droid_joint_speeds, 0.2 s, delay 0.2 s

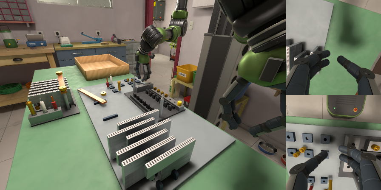R joints -26 -3 94 -39 -101 -78, 420 -130 74, 0 0 -100, -17 99 0, 25, tips 0 -22 146, 12 20 146, -12 20 146. L joints 16 14 91 -40 -97 -104, 523 418 179, 0 0 -100, -16 99 0, 16, tips 0 17 145, 12 -16 146, -12 -16 146. Torso joints 824. Base. Camera 804 479 348, -48 -74 -47, -85 53 2

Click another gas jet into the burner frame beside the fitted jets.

[0.47, 0.04, -0.11, 0.01, 0.04, 0.08, 0.80, 0.000, 0.000, 0.000, 0.000, 0.000, 0.000, 0.000, 0.000, 0.000, 0.00, 0.00, 0.00, 0.00, 0.00, 0.00, 0.87, 0.000, 0.000, 0.000, 0.000, 0.000, 0.000, 0.000, 0.000, 0.000, 0.000, 0.000, 0.000, 0.00]
